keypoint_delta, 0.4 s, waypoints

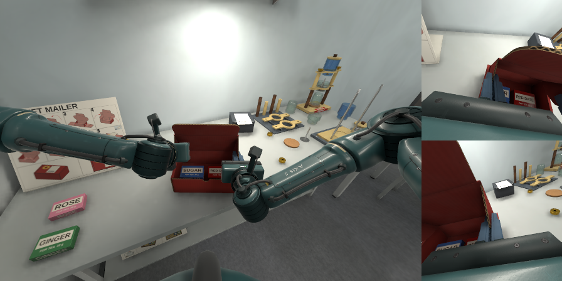R 88 352 388, 1 23 97, 100 1 -1, 2. L -114 323 382, -2 58 81, 100 -2 4, 2. Base. Camera 474, 0 60 80, 100 0 0

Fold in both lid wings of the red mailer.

R500501501506503500497503500 L501500501522499501478501499 B500500500
